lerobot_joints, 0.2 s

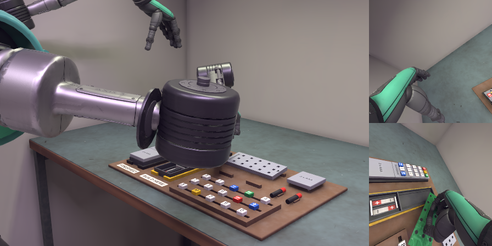R joints 84 59 -75 103 72 -55 6, 582 -195 55, 6 -7 -100, 79 61 0, 8, tips 18 30 106, 18 61 108, 6 45 67, -10 41 59, -21 40 54. L joints 116 24 -80 61 71 -80 37, 701 126 281, 0 0 -100, -100 0 0, 96, tips 15 12 123, 21 -106 124, 4 -106 125, -13 -107 122, -28 -104 102. Torso joints 181. Base. Camera -118 -800 378, 67 69 -26, 71 -70 -1
{"right_j1.pos": 83.7, "right_j2.pos": 59.1, "right_j3.pos": -74.8, "right_j4.pos": 103.1, "right_j5.pos": 72.3, "right_j6.pos": -55.2, "right_j7.pos": 5.7, "right_grip.pos": 8, "right_thumb_x.pos": 17.5, "right_thumb_y.pos": 29.8, "right_thumb_z.pos": 106.2, "right_index_x.pos": 17.9, "right_index_y.pos": 60.9, "right_index_z.pos": 107.9, "right_middle_x.pos": 6.4, "right_middle_y.pos": 44.6, "right_middle_z.pos": 66.6, "right_ring_x.pos": -9.6, "right_ring_y.pos": 40.9, "right_ring_z.pos": 59.2, "right_little_x.pos": -21.4, "right_little_y.pos": 40.3, "right_little_z.pos": 54.1, "left_j1.pos": 115.6, "left_j2.pos": 23.8, "left_j3.pos": -80.2, "left_j4.pos": 61.1, "left_j5.pos": 71.3, "left_j6.pos": -80.0, "left_j7.pos": 37.1, "left_grip.pos": 100, "left_thumb_x.pos": 15.1, "left_thumb_y.pos": 12.0, "left_thumb_z.pos": 123.1, "left_index_x.pos": 21.1, "left_index_y.pos": -105.7, "left_index_z.pos": 124.2, "left_middle_x.pos": 4.0, "left_middle_y.pos": -106.3, "left_middle_z.pos": 125.3, "left_ring_x.pos": -12.5, "left_ring_y.pos": -106.9, "left_ring_z.pos": 121.6, "left_little_x.pos": -28.1, "left_little_y.pos": -104.5, "left_little_z.pos": 102.2, "t1.pos": 181.2, "forward.pos": 0.0, "left.pos": 0.0, "turn_left.pos": 0.0}

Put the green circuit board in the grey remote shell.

{"right_j1.pos": 84.0, "right_j2.pos": 53.9, "right_j3.pos": -75.3, "right_j4.pos": 104.4, "right_j5.pos": 59.5, "right_j6.pos": -61.4, "right_j7.pos": 30.5, "right_grip.pos": 5, "right_thumb_x.pos": 17.3, "right_thumb_y.pos": 31.1, "right_thumb_z.pos": 105.2, "right_index_x.pos": 18.2, "right_index_y.pos": 57.2, "right_index_z.pos": 106.3, "right_middle_x.pos": 6.4, "right_middle_y.pos": 44.6, "right_middle_z.pos": 66.5, "right_ring_x.pos": -9.7, "right_ring_y.pos": 41.1, "right_ring_z.pos": 58.9, "right_little_x.pos": -21.1, "right_little_y.pos": 40.4, "right_little_z.pos": 54.2, "left_j1.pos": 115.6, "left_j2.pos": 23.8, "left_j3.pos": -80.2, "left_j4.pos": 61.1, "left_j5.pos": 71.4, "left_j6.pos": -80.0, "left_j7.pos": 37.1, "left_grip.pos": 100, "left_thumb_x.pos": 15.1, "left_thumb_y.pos": 12.0, "left_thumb_z.pos": 123.1, "left_index_x.pos": 21.1, "left_index_y.pos": -105.7, "left_index_z.pos": 124.2, "left_middle_x.pos": 4.0, "left_middle_y.pos": -106.3, "left_middle_z.pos": 125.3, "left_ring_x.pos": -12.5, "left_ring_y.pos": -106.9, "left_ring_z.pos": 121.6, "left_little_x.pos": -28.1, "left_little_y.pos": -104.5, "left_little_z.pos": 102.2, "t1.pos": 181.1, "forward.pos": 0.0, "left.pos": 0.0, "turn_left.pos": 0.0}
